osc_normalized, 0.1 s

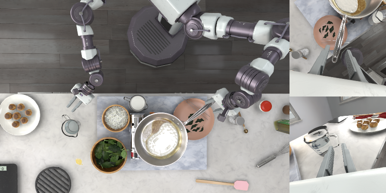R 802 82 64, 97 9 -21, 9 -100 0, 23. L 278 524 244, 35 0 -94, -1 -100 0, 46. Camera 482 250 1228, -1 4 -100, -74 67 4

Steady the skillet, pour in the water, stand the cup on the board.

[0.057, 0.004, -0.014, 0.003, 0.006, 0.021, 0.56, 0.021, -0.004, -0.055, 0.000, 0.000, 0.000, 0.12]
